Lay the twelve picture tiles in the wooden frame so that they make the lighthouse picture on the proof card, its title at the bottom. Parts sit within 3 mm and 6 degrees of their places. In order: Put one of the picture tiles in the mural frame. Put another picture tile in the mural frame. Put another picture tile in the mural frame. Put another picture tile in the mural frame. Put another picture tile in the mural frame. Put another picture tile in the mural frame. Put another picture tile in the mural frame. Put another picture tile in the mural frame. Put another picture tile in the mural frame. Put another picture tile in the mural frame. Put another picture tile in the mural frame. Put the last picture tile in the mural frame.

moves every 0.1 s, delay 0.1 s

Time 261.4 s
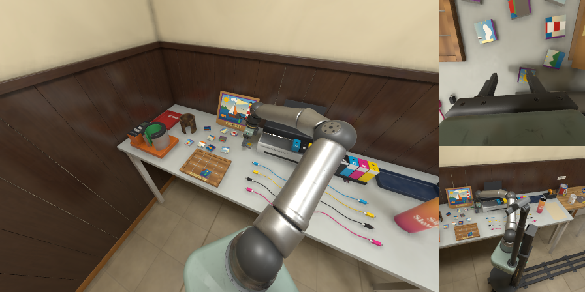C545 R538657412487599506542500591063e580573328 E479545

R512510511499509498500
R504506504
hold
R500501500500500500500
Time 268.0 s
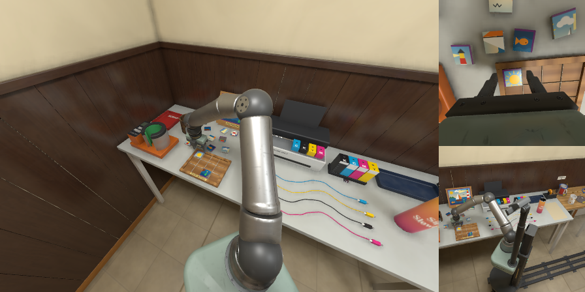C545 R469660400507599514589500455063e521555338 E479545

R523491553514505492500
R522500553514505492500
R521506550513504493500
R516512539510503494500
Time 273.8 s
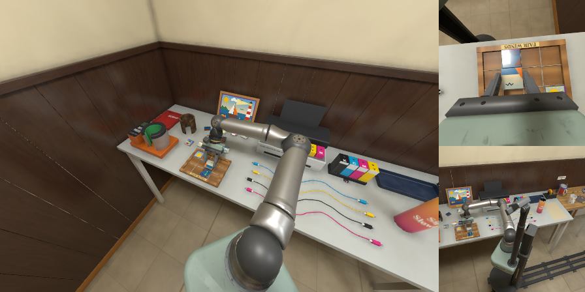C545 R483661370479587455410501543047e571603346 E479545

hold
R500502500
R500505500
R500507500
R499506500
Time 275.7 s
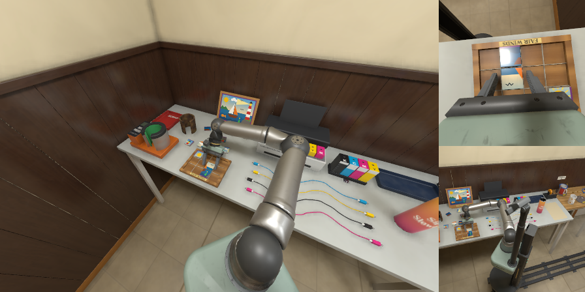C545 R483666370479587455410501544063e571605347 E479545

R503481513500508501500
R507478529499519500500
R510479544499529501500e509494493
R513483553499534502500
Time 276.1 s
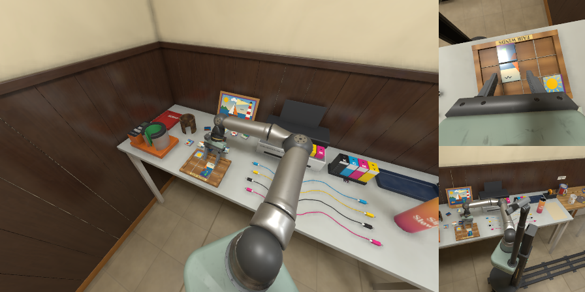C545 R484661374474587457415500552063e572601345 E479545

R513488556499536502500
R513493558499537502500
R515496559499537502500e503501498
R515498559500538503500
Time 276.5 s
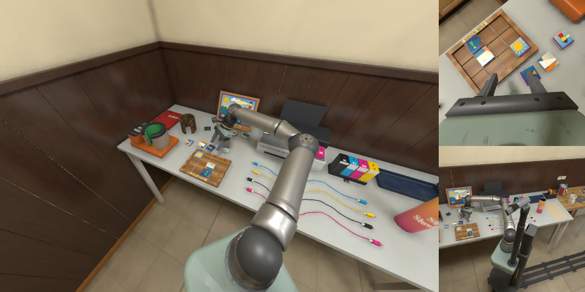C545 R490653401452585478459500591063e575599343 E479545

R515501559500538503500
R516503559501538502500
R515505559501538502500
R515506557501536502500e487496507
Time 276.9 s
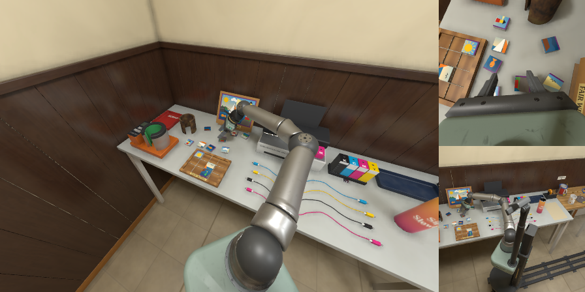C545 R497653427444583509516500599063e574598343 E479545

R514509553502534502500e485498509
R512513542502527501500
R508513529501519500500
R504510516501511500500
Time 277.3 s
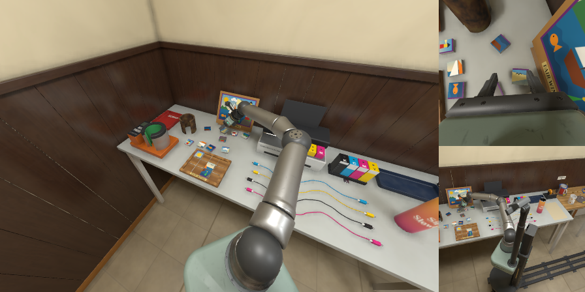C545 R503656448452581534558501581063e568597347 E479545

R501507506501505500500
hold
hold
hold
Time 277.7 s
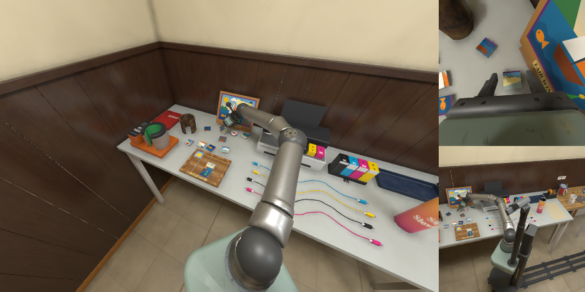C545 R505660454457580541569500572063e566597348 E479545

hold
R500505500
R500509500
R499511499
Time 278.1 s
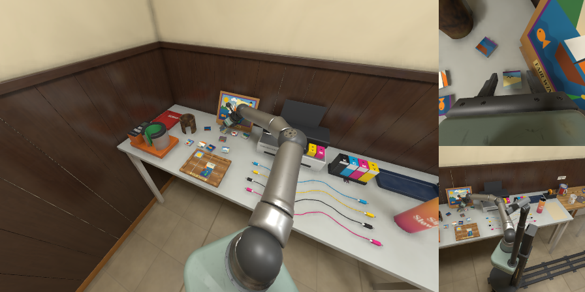C545 R505661454457580541569500572063e566597348 E479545

R499511499500499500500
R499511500
R500510500
R500507500
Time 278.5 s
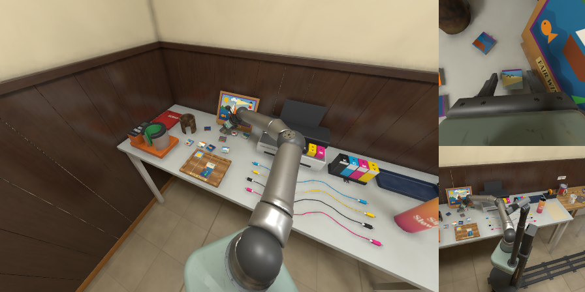C545 R505666454457580541569500573063e566600349 E479545

R501505500
hold
hold
R500500500500500500475
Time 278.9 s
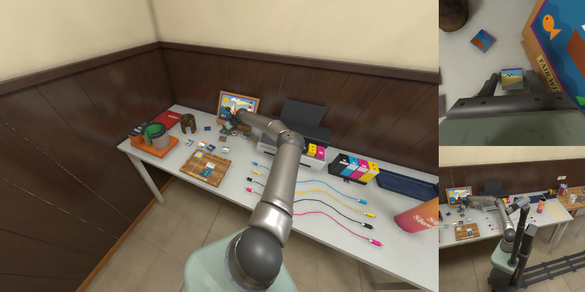C545 R505668454457580541569500573063e566601349 E479545

hold
hold
hold
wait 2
R499491497500502500500
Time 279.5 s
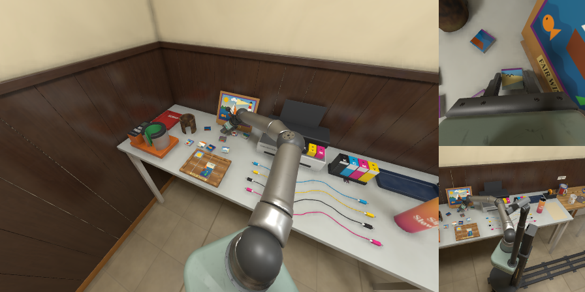C545 R505668454457580541569500573047e566601349 E479545

R498481492500504500500
R496474482500509500500e505462487
R493474472500515500500e501446481
R493479466500518499500
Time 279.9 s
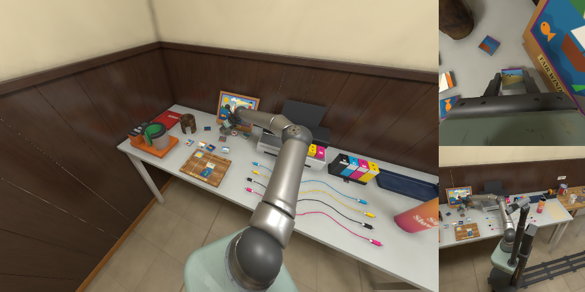C545 R503660448462580545576500565047e567592346 E479545

R492487465499518500500
R492492466499518500500
R493494466499518500500
R493495467500517500500
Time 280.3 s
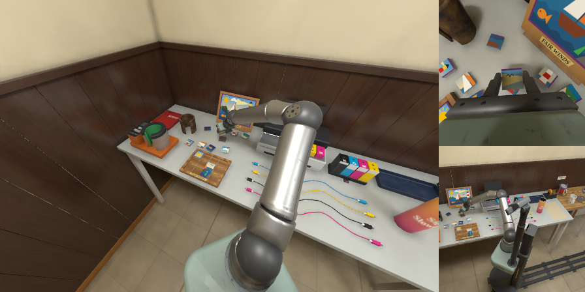C545 R500654433476581554591499541047e557563336 E479545

R494497470500516500500
R494498472499515500500e447471479
R495499473499515500500e455479480
R496500473500515500500e462484481
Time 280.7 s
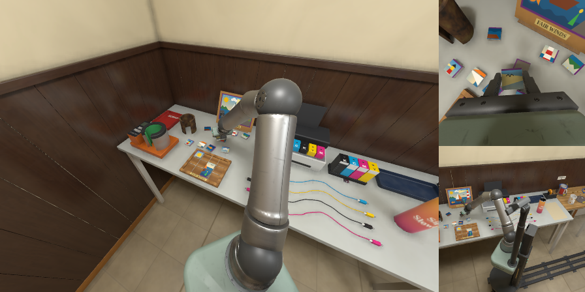C545 R498653421487580558598500522047e531544326 E479545

R495500472500516500500e472487483
R494502465500519500500
R491505456500523500500
R490509452500525500500
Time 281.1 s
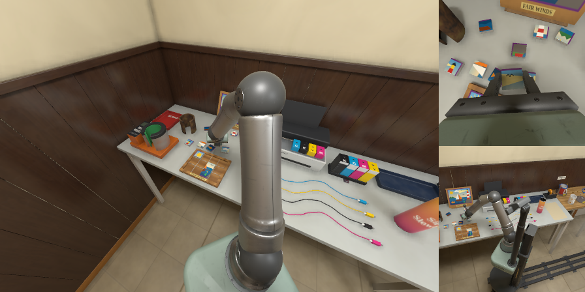C545 R495653405505580559600500492047e517538318 E479545

R490512453499525500500
R492514462499520500500
R495515473500514500500
R498513486500508501500
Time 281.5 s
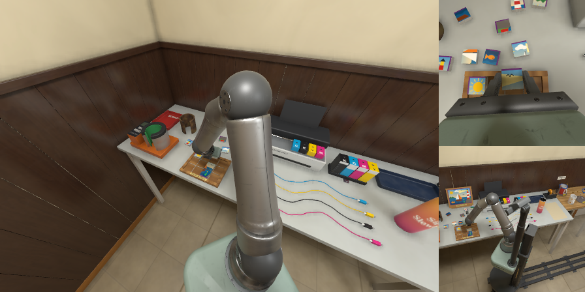C545 R491657388522580555593500463047e510536314 E479545

R499508495
R499503499499500500500
hold
hold
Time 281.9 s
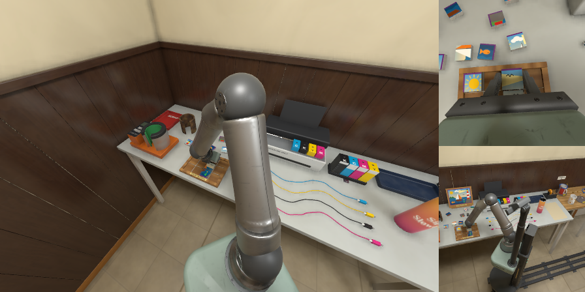C545 R490661384526581553590500457047e507538316 E479545

hold
R500502500
R501505500
R501506501
R500506501
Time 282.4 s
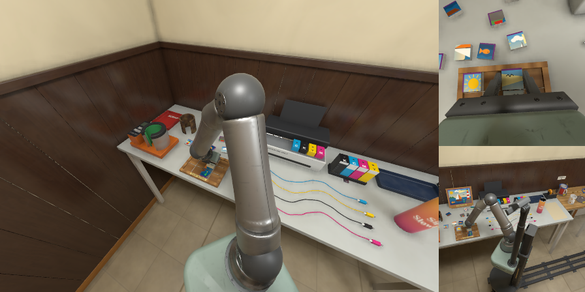C545 R491662384526581553590500457047e507538317 E479545

R500506500
R500505500
R500504500
R500503500
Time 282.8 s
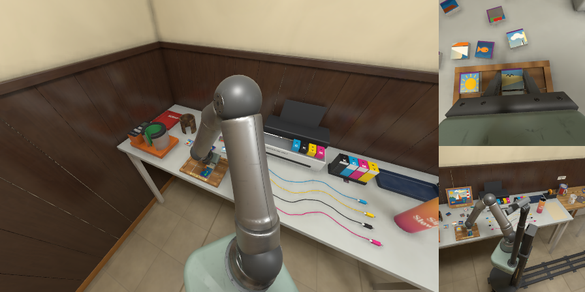C545 R491665385526581553590500457047e506540319 E479545

hold
hold
R500500500500500500516
hold
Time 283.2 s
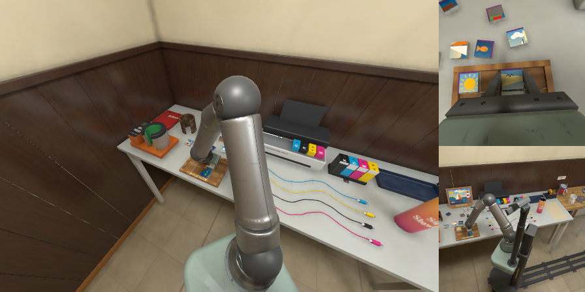C545 R490666385526581553590500457047e506540319 E479545

hold
hold
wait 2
R503492503500501500500
R508483507
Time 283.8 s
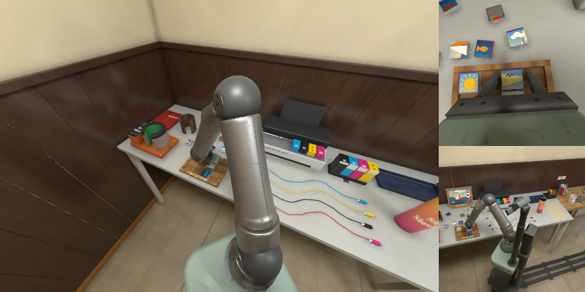C545 R490666385526581553590500457063e506540319 E479545

R517478517499502501500
R527478528498504501500
R534483536498505501500
R536488538499504501500
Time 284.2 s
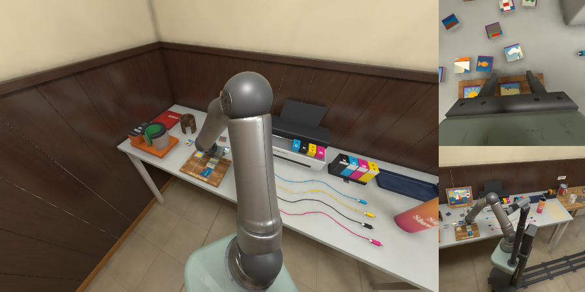C545 R496658390526581552589500454063e512537316 E479545

R537493539499504501500e521509515
R537496539498505501500e522512519
R537498540498505501500e521515520
R537500540499504501500e521517521
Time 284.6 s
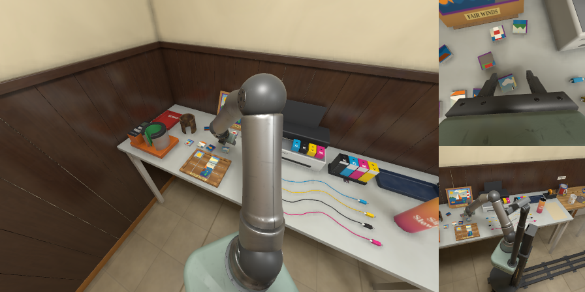C545 R514653409529583547585500447063e521541322 E479545

R538502539499504501500e521520522
R537504539499505501500e521523523
R536507537499505501500e521525524
R533510535499504501500
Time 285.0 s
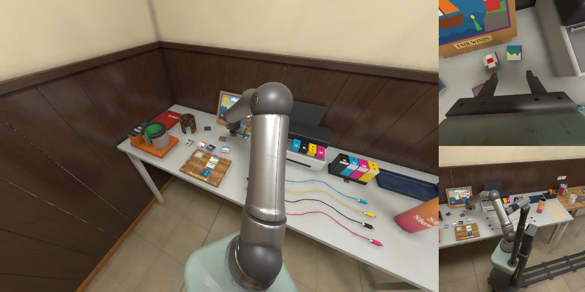C545 R531654427531585542581500441063e530549332 E479545

R526512527499503501500
R518512518
R509509510500501500500
R503505504
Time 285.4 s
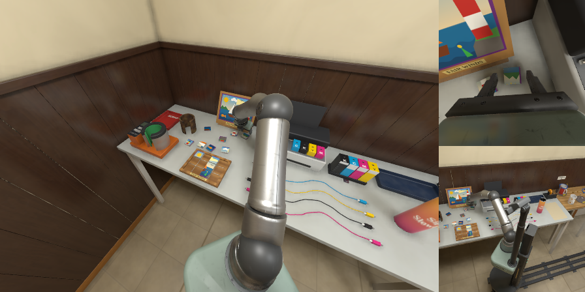C545 R543659439532586539578500437063e537560341 E479545

R500502501
hold
hold
R499504500
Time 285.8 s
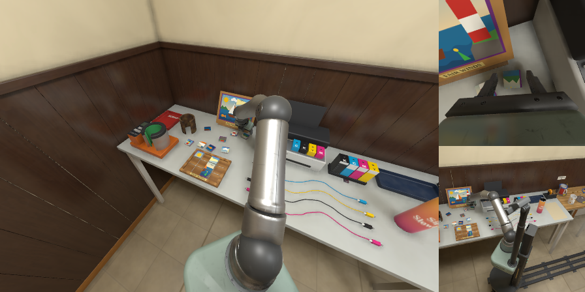C545 R544661440532586539578500437063e537562342 E479545

R499508500
R499511500
R499512499
R500511499
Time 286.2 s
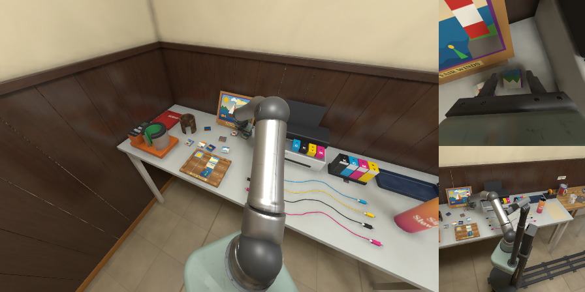C545 R543664440532586539578500437063e536563343 E479545

R500510500
R500507500
R500505500
hold
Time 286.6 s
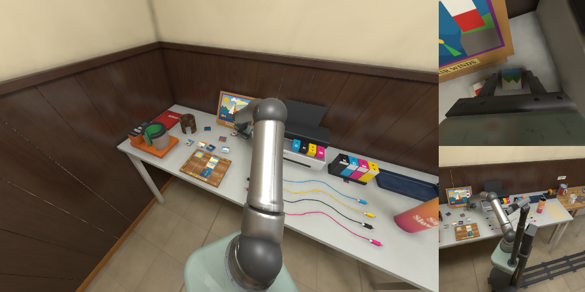C545 R543668440532586539578500437063e536565344 E479545

hold
R500500500500500500475
hold
hold
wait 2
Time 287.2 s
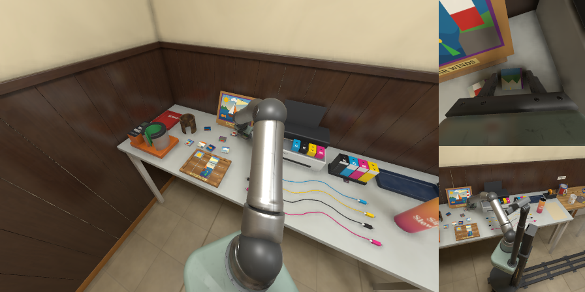C545 R543668440532586539578500437063e536565344 E479545

hold
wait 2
R496490498500496500500
R491481495500490500500
R482477489500480500500e512477480
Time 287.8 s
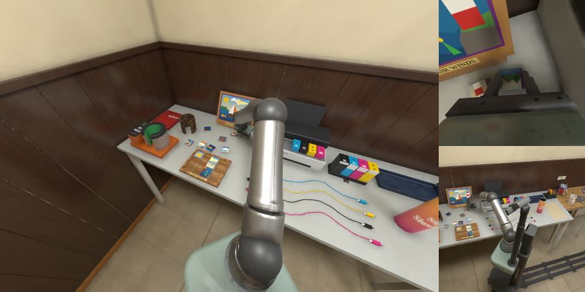C545 R543667440531586540579500439047e536564343 E479545

R473479484500470500500e519475475
R468482480500465500500e523478475
R466486479500463501500
R467491480500463501500
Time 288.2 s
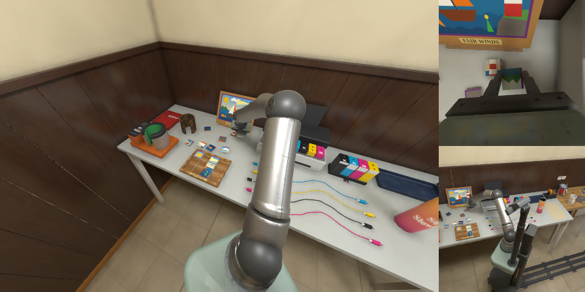C545 R532658433513586549597499476047e543554334 E479545

R468494480500464500500
R468495479500464500500
R468496479499464501500e549524494
R468496479499465501500e548532498
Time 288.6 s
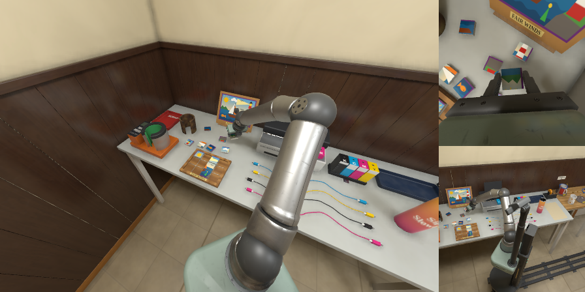C545 R517655424485586548595499531047e558554327 E479545

R468497479500464501500e542537502
R468498478500463501500e534540506
R468499477500463501500e526542510
R467500476500463500500e516541515
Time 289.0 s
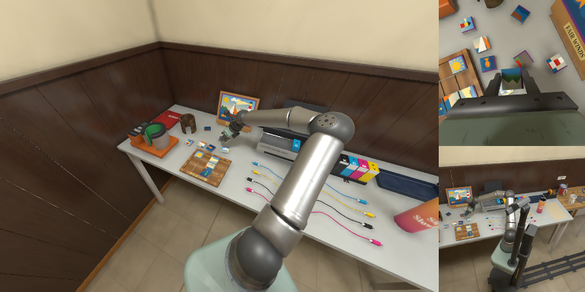C545 R505653416464586535570500572047e576569328 E479545

R467500476500462500500
R467501476500461500500
R467502475500461500500
R467503475500461500500
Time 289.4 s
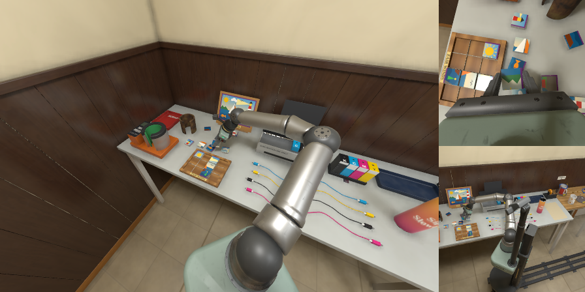C545 R488653403450586506511500599047e579585335 E479545

R468504475500461500500e475526526
R469505475500462500500e470524526
R470506475500462500500e464518525
R470507476500463500500e461516523
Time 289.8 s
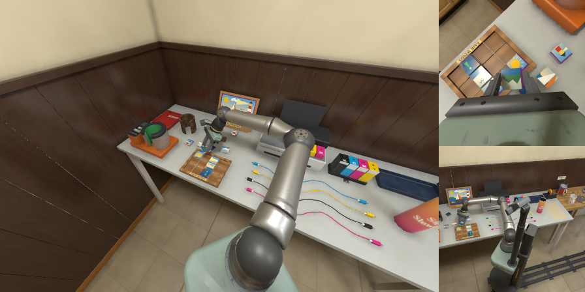C545 R476654393454586480460500591047e568596347 E479545

R472510478500465500500
R478511483500472500500
R485511488500480500500
R492509493500489500500
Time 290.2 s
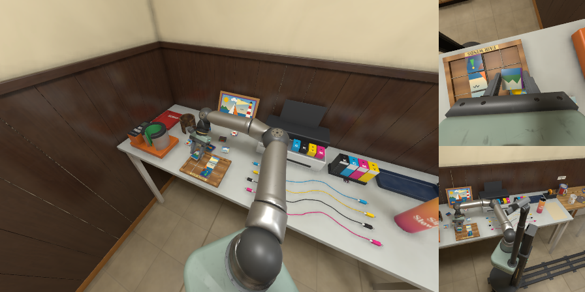C545 R462658383473586457415500553047e552602355 E479545

R496506497500495500500
hold
hold
hold
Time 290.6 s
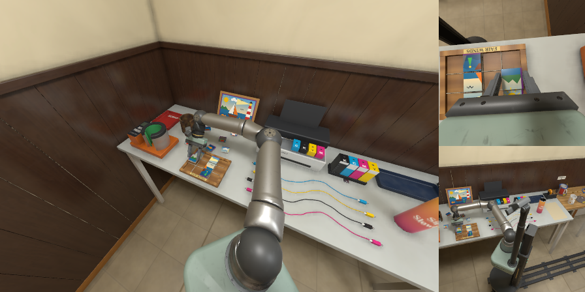C545 R460661381478586454410500543047e548604357 E479545

R500502500
R500505500
R500507500
R500507500
R500506500
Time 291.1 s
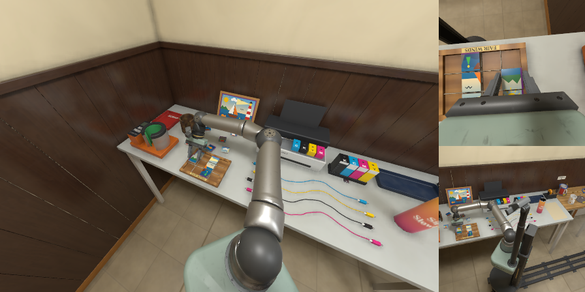C545 R460663381478586454410500543047e548604357 E479545

R500505500
R500504500
R500503500
hold
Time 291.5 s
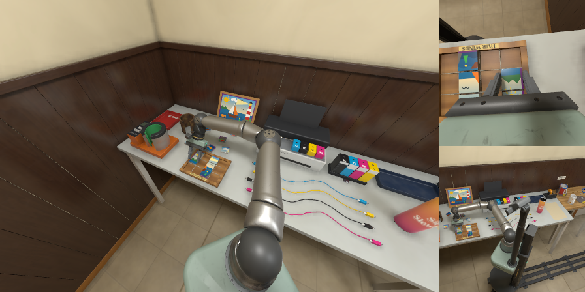C545 R460665381478586454410500543047e548606357 E479545

hold
hold
R500500500500500500516
hold
hold
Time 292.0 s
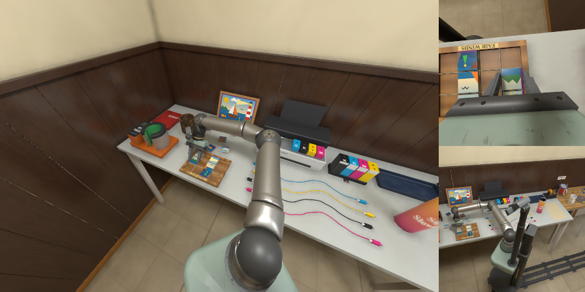C545 R460666381478586454410500543051e548606357 E479545

hold
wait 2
R499490504500504500500
R497480509500510500500
R493477518499521501500e506491497
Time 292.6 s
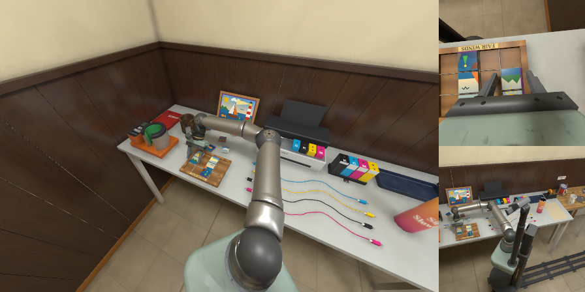C545 R460665381478586454410500544063e548605357 E479545

R489479528498531501500e508492496
R488485534499537501500e508491496
R487490535499539502500
R487495535499539502500
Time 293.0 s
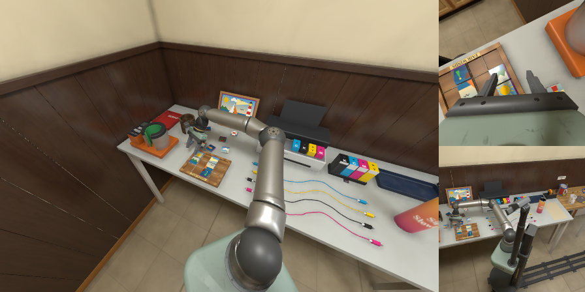C545 R456656391461585465433500574063e550600355 E479545

R488498536500540502500
R488500535500539502500e501483495
R490503534500538502500
R489507532501536502500
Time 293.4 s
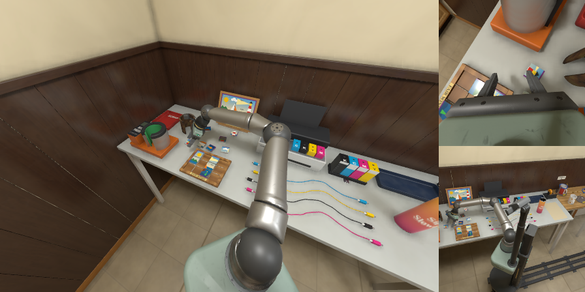C545 R450654408445583497494500600063e552593353 E479545

R490508529501533502500
R493510523501526502500
R496511517501518501500
R498509509501510500500
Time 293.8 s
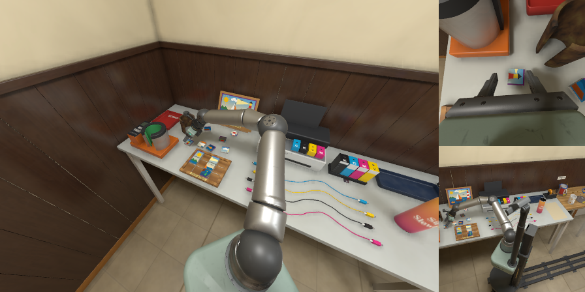C545 R446657421447582524542501591063e544583352 E479545

R499506503500504500500
R500503501
hold
hold
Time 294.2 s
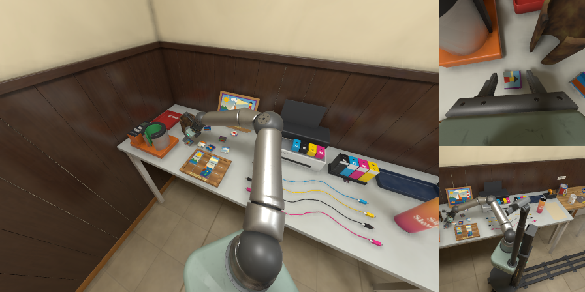C545 R445660424450581529551501586063e540581352 E479545

R500500499
hold
hold
R500504500
R500509500e500505502
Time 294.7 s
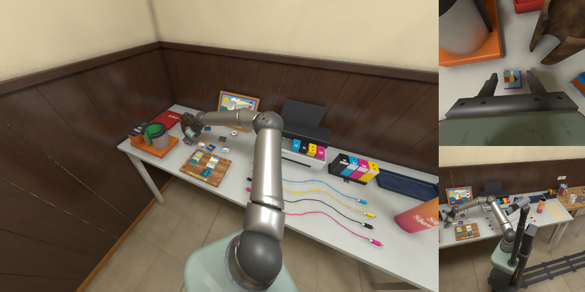C545 R445660424450581529550500586063e541581352 E479545

R500511500e500506503
R500511499e499504502
R500511499e499505502
R500511500e499505502
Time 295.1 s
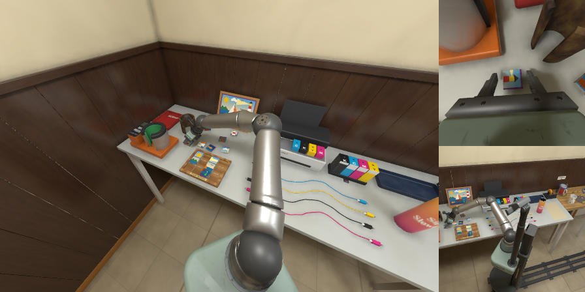C545 R445665423450581529550501586063e540583353 E479545

R500508501e499504502
R500505500e499502501
Re500501500
hold
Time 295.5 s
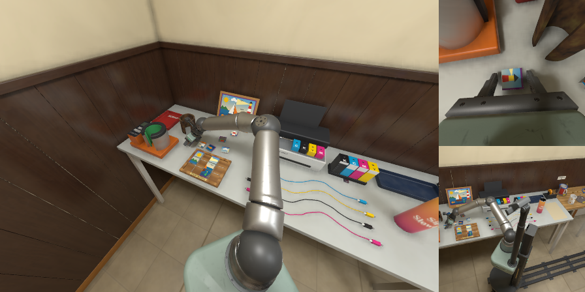C545 R445668423450581529550501586063e540585354 E479545

hold
R500500500501500499475
hold
R500500500500500500500
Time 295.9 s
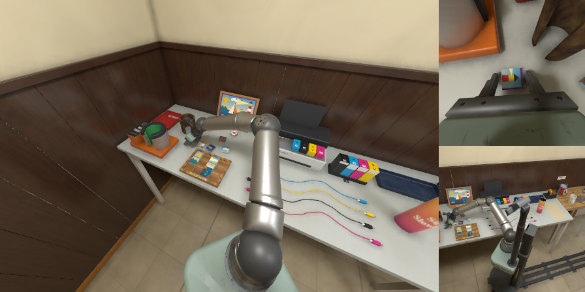C545 R445668423450582529550500586059e540585354 E479545

hold
hold
hold
R502490498
R507479494
